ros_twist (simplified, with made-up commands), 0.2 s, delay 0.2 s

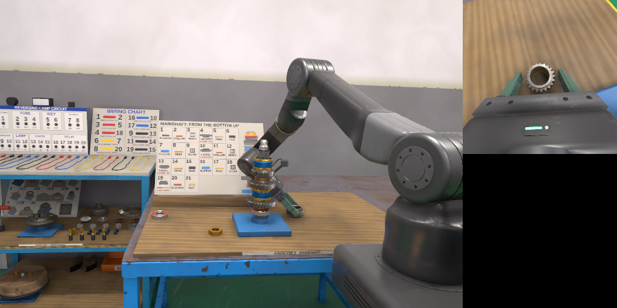R 632 68 39, -18 -70 -69, -97 25 0, 75. Base. Camera -460 409 403, 98 -10 -16, -10 -99 3

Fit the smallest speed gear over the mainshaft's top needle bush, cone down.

twist: {linear: {x: 0.000, y: 0.000, z: 0.000}, angular: {x: 0.00, y: 0.00, z: 0.00}}
gripper: {position: 0.049}
cmd_vel: {linear: {x: 0.000, y: 0.000}, angular: {z: 0.00}}
